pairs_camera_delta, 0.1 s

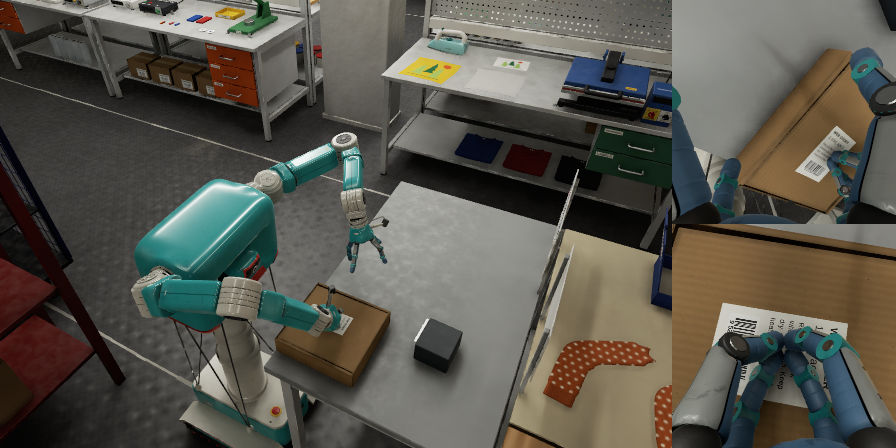R -6 296 1548, 24 13 96, 51 82 -24, 4, tips 0 -9 123, 9 0 124, 0 9 123, -9 0 123. L 103 116 1612, 23 90 38, 82 3 -57, 118, tips 0 66 124, 96 0 108, 0 -65 124, -95 0 109. Base. Camera 2131, -3 -75 -66

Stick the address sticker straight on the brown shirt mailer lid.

R: position x=-8 y=+3 z=+8 rotation rx=+0.0 ry=-0.1 rz=+0.0 grip=-1 thumb thumb_x=+0 thumb_y=+0 thumb_z=+0 index index_x=+0 index_y=+0 index_z=+0 middle middle_x=+0 middle_y=-1 middle_z=+0 ring ring_x=+1 ring_y=+0 ring_z=-1 | L: position x=+0 y=+0 z=+0 grip=+8 thumb thumb_x=+0 thumb_y=+5 thumb_z=-1 index index_x=+0 index_y=+0 index_z=+0 middle middle_x=+0 middle_y=-7 middle_z=-1 ring ring_x=-2 ring_y=+0 ring_z=-2 | base forward=+0 left=+0 turn_left=+0.0
